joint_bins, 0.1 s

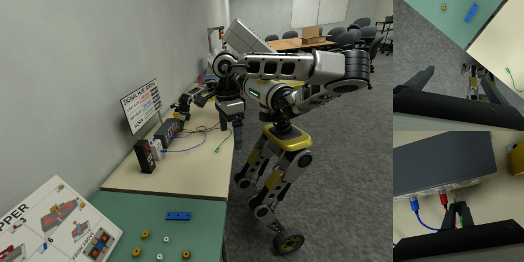R joints 74 55 -77 107 63 -87 76, 491 -272 51, 29 -13 -95, -42 -91 0, 14. L joints -12 126 29 96 126 -99 22, 374 369 307, 0 0 -100, 0 -100 0, 110. Torso joints 354. Base. Camera 535 848 599, -11 -88 -46, -97 20 -14

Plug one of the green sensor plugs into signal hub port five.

128 130 129 126 129 129 125 0 128 128 128 128 128 128 128 255 128 128 128 128
